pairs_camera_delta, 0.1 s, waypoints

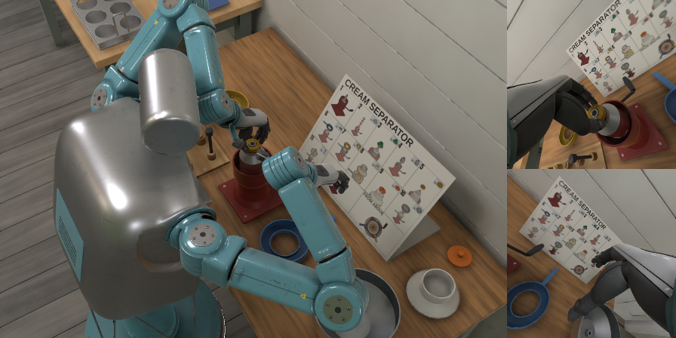R 146 63 1295, 1 60 80, 86 -41 30, 96, tips 15 -12 123, 21 106 124, 4 106 125. L 0 -66 1448, 1 60 80, -75 53 -40, 30, tips 16 -23 124, 21 -67 125, 3 -67 125. Base. Camera 1333, -1 -61 -80

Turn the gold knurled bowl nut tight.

R: position x=+1 y=-1 z=+0 rotation rx=-0.1 ry=-0.2 rz=+0.1 thumb thumb_x=+0 thumb_y=+0 thumb_z=+0 index index_x=+0 index_y=+0 index_z=+0 | L: position x=-3 y=+1 z=+0 rotation rx=+0.3 ry=+29.2 rz=+38.6 grip=-15 thumb thumb_x=+1 thumb_y=-31 thumb_z=-10 index index_x=-1 index_y=+21 index_z=-7 middle middle_x=+1 middle_y=+10 middle_z=-4 | base forward=+0 left=+0 turn_left=+0.0
